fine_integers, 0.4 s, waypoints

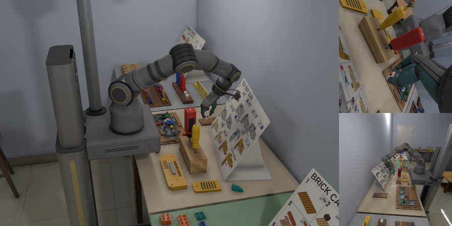R 419 77 153, 6 29 -96, -97 -20 -13, 7, tips 13 27 104, 13 55 105, 6 38 53. Base. Camera -32 -1268 901, 18 87 -46, 98 -21 -1
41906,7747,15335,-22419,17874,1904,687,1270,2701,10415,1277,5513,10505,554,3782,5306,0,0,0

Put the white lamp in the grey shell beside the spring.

30197,15866,8302,-20695,19406,1541,0,1343,3415,10212,1385,4720,10309,555,3785,5298,4,0,0
